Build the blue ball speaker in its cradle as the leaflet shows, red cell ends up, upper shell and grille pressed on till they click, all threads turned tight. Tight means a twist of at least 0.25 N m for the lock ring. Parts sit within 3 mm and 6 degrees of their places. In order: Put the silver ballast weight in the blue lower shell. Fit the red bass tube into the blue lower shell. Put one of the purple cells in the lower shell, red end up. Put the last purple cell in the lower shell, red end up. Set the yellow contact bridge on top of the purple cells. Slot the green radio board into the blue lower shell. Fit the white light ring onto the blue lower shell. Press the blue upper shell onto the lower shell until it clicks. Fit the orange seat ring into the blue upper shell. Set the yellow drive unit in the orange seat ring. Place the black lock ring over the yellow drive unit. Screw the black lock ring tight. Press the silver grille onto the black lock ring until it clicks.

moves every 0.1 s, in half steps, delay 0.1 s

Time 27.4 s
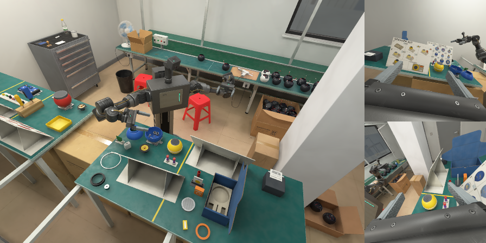C543 R456697457595531505502510401110e367716497 L596709563460507409408501540110e627762651

R431538471500514507500e456500533
R410548466501520510490e448502542
R399554464499524512500e443504549
R399556464500528514478e450504546
R401556461501530517500e458502542
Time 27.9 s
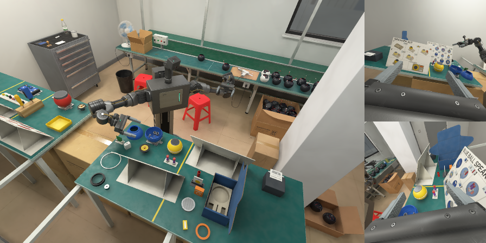C543 R434710448591539488483509402088e355717507 L596709563460507409408501540110e627762651

R402558459502532518488e462504539
R403560454502534518500e467508535
R405562451503536517489e475510527
R410564447505536518500e483510518
R418568443505536518489
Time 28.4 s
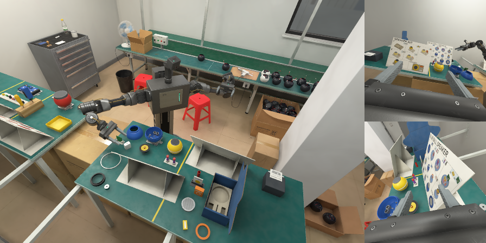C543 R413723437579551466457508410066e348718514 L596709563460507409408502540110e627762651

R426570438507536519500
R432574433508536517500
R440576428508536517500
R448578422507536514500
R461578418507536514500
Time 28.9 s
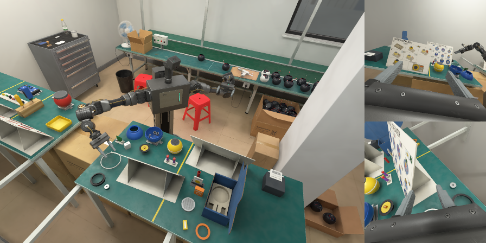C543 R397741421559563449432505427054e349720512 L596709563460507409408501540110e627762651

R470582415510536514500
R481582413508534513500
R491580412508530513500
R501574416507526512500
R507564425506522509500
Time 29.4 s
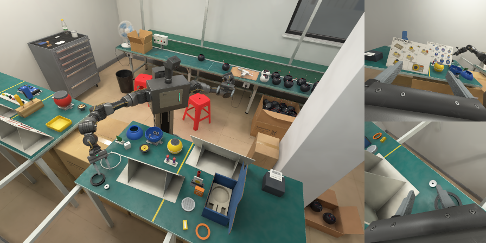C543 R392760401538572442415502447054e361722501 L596709563460507409408501540110e627762651

R509548446503516507500
R509532465501512503500
R506514484499506502500
R503506495
hold
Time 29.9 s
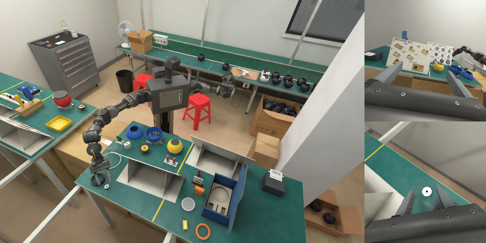C543 R393768393530574440411500455054e368723495 L596709563460507409408501540110e627762651

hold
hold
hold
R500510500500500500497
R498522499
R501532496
